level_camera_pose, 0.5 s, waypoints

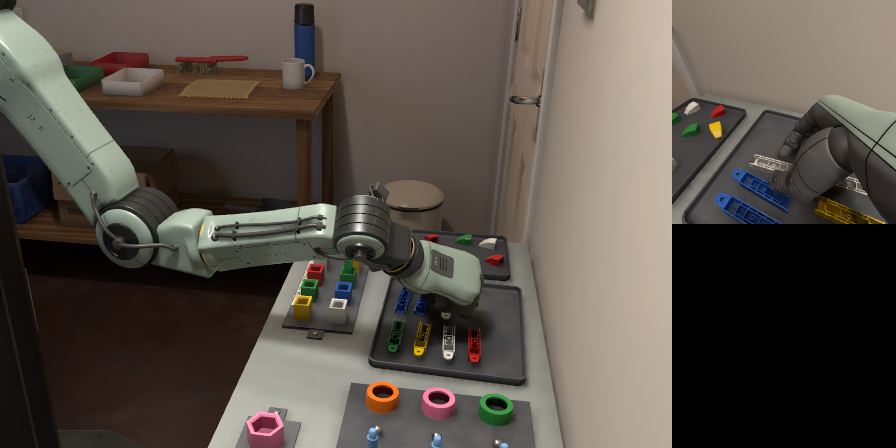R 179 586 982, 7 83 55, 99 1 -14, 10, tips 20 36 148, 21 77 150, 8 52 89, -13 48 80. Base. Camera 617, 0 42 91, 100 -1 0
R545646495507583555599501486010t500500500i500500500m500500500r500500500 B500500500

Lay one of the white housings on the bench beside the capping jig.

R546648495507583555599501486009t499500500
